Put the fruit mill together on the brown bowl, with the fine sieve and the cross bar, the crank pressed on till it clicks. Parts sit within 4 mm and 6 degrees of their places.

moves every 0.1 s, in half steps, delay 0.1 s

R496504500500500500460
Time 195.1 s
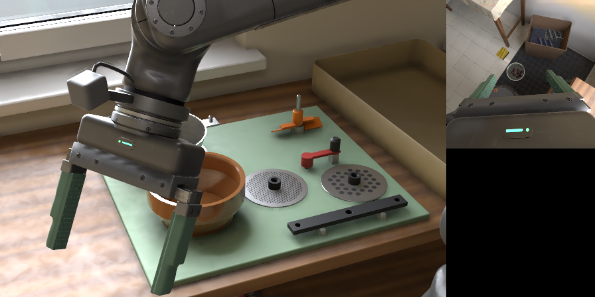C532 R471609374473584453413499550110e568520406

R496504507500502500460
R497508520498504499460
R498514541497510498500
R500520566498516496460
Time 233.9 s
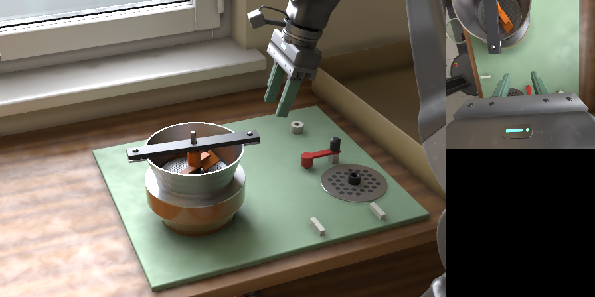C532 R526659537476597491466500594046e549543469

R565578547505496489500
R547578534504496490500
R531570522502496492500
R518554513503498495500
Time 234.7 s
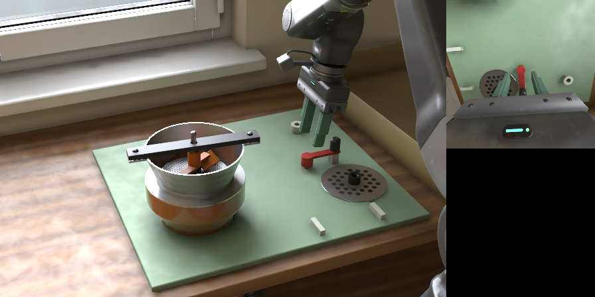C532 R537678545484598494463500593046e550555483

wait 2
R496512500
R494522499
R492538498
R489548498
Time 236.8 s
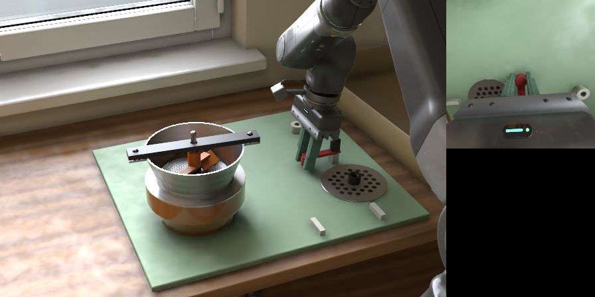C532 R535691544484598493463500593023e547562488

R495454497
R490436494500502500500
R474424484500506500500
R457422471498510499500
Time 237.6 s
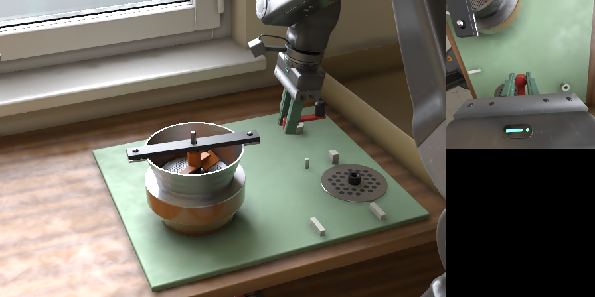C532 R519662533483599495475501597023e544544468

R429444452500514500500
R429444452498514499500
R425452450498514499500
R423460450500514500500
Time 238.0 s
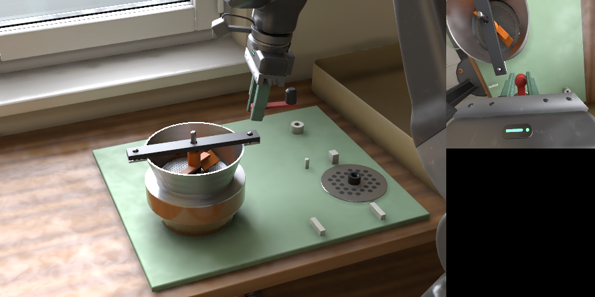C532 R503650522483599497486501599023e541537455

R422472447500514500500
R422484447498512499500
R432498454
R445506464500504500500
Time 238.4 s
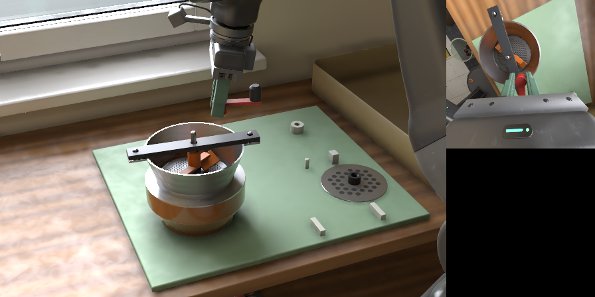C532 R489645512484599498494501600023e536536448

R461508476
R474506484
R486504492
hold
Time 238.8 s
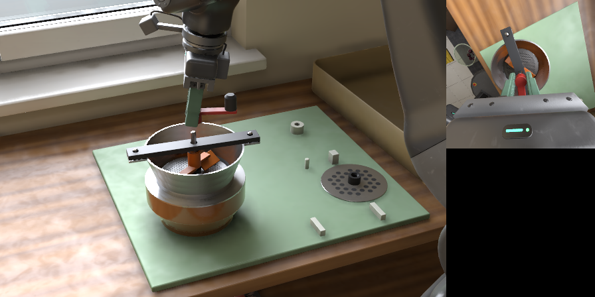C532 R482646507484599498496501600023e533536446

hold
hold
hold
R496512500
R496522500
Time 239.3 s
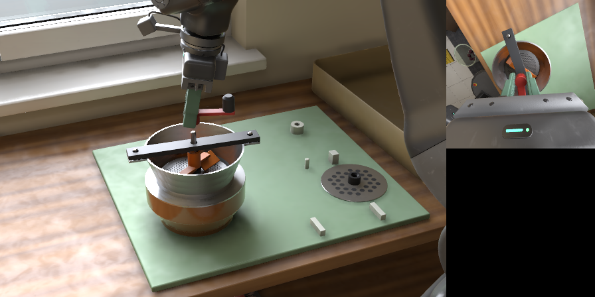C532 R482647507484599498496501600023e533536446

R496526500
R496526500
R497526501
R497524501
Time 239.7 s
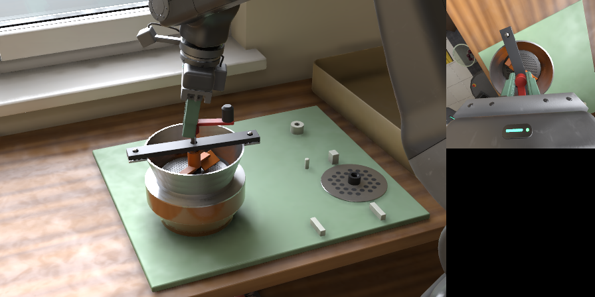C532 R482652507484599498495501600023e531538448

R497524501
R497522501
R498524499
R496528500498500499500
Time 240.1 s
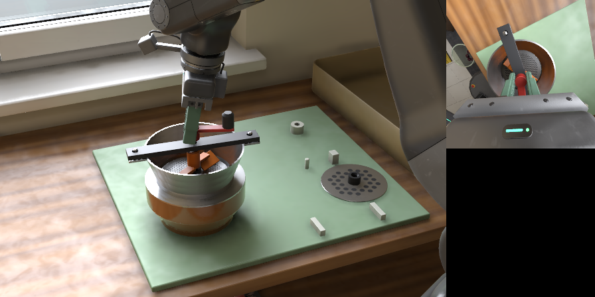C532 R482654507483599498496501600023e530539449

R496530500
hold
hold
R497516498
R497504498500500500510
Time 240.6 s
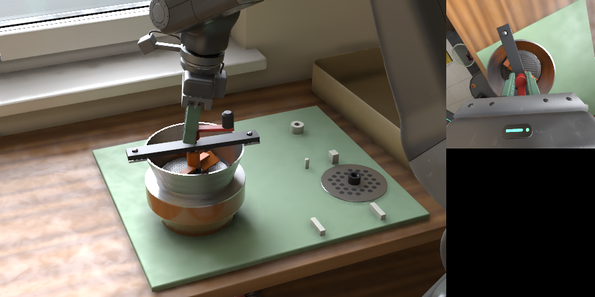C532 R482654507484599498496501600023e530539449

R497502498500500500508
hold
hold
hold
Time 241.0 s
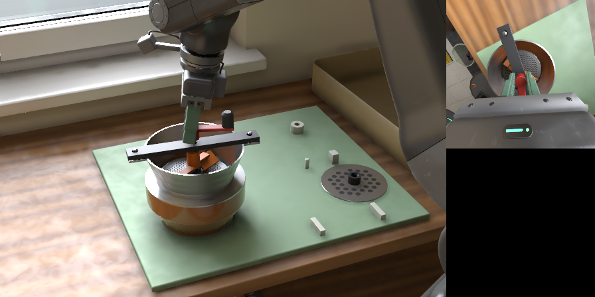C532 R482654507484599498496501600033e530539449

hold
R498500499500500500515
R498492499
R497480501
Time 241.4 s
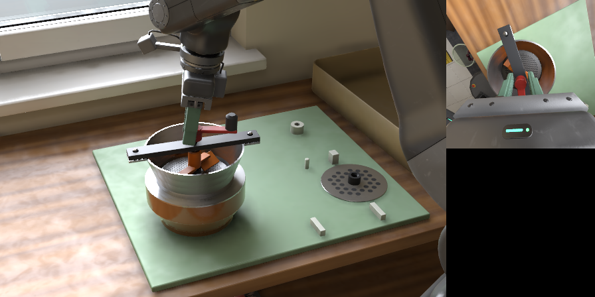C532 R482653507483599498495501600031e531538448

R497460501
R499442497
R507430488
R516430477
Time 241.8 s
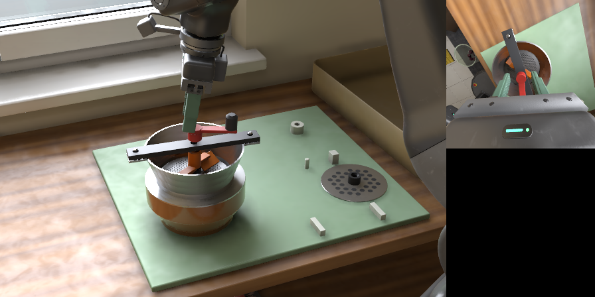C532 R482643506483599498496501600046e536534443

R521442473
R521460473
R516476482
R510486487
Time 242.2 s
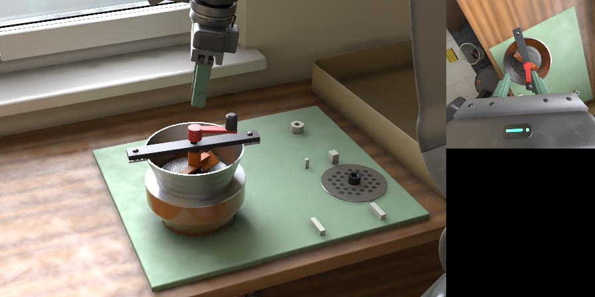C532 R487631501483599498495501600046e543529436

R501494494
hold
hold
hold
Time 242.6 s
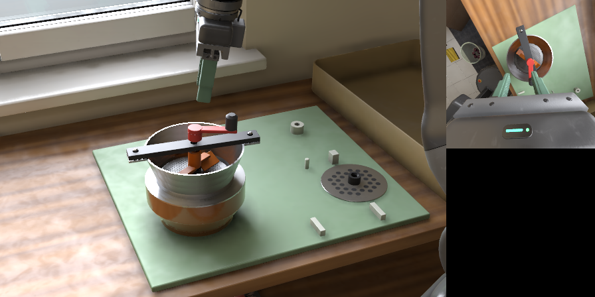C532 R488629499483599498495501600046e544528435

hold
hold
hold
hold
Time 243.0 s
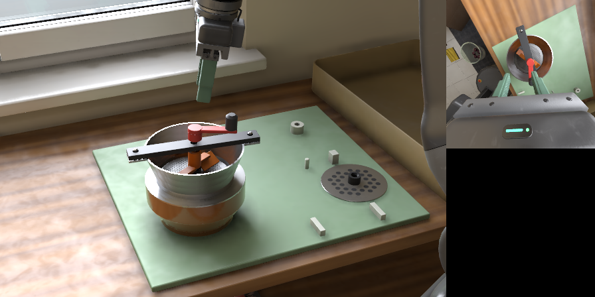C532 R488629499483599498495501600046e544528435

hold
hold
hold
hold
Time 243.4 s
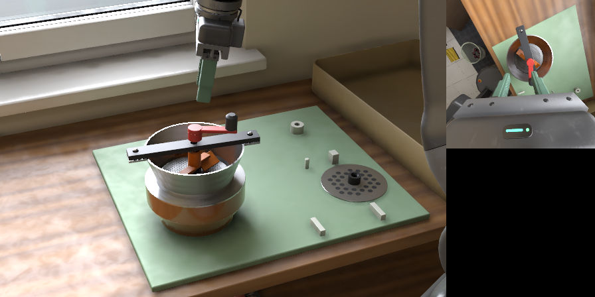C532 R488629499483599498495501600046e544528435

done
